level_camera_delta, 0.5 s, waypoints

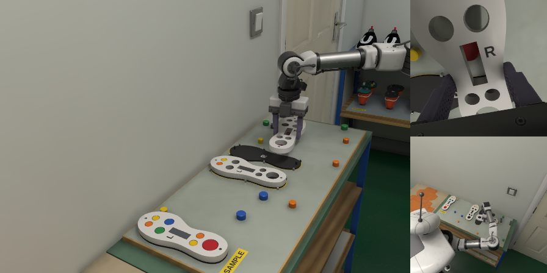R 231 536 1090, 0 100 1, 90 1 -44, 61. Base. Camera 623, -2 44 90, 100 5 0

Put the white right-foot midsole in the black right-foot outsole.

R469505480500416499492 B500500500
